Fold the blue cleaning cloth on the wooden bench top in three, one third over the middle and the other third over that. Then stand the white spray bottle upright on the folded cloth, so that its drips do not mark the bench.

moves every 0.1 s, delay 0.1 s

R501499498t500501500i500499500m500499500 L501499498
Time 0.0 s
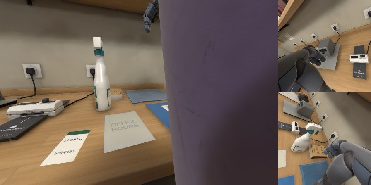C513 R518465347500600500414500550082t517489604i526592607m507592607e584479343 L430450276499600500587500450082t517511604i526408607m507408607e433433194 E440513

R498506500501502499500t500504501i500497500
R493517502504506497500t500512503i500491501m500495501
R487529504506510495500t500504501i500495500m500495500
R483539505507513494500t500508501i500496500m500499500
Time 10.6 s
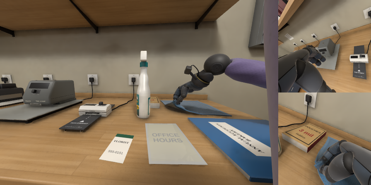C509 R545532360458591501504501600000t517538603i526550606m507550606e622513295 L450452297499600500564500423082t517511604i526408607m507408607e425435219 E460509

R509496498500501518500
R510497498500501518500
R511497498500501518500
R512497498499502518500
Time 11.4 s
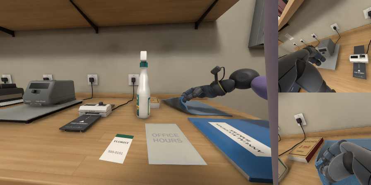C509 R553530360421561502507505600000t517538603i526550606m507550606e620532274 L450452297499600500564500423082t517511604i526408607m507408607e425435219 E460509

hold
R500499499i500477486
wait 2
R500499499m500487494
Re504494501
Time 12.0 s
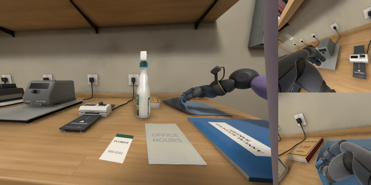C509 R553529360421561503507505600000t517538603i526550606m507550606e620532274 L450452297499600500564500423082t517511604i526408607m507408607e425435219 E460509

Re507490501
Rt505527484e507489502
R500498498
Rm500486493
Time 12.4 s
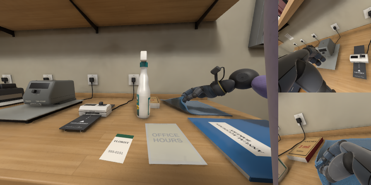C509 R553529360421561503507505600000t517538603i526550606m507550606e622529274 L450452297499600500564500423082t517511604i526408607m507408607e425435219 E460509

Ri500476485
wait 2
Re506491501
Re512481502
Re514476502
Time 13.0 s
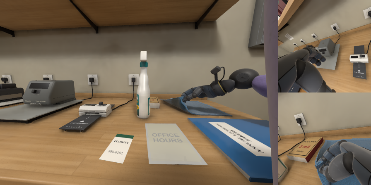C509 R553529360421561503507505600000t517538603i526550607m507550607e623528274 L450452297499600500564500423082t517511604i526408607m507408607e425435219 E460509

Re513475502
Re511475504
R501499498e510476503
Re509477503
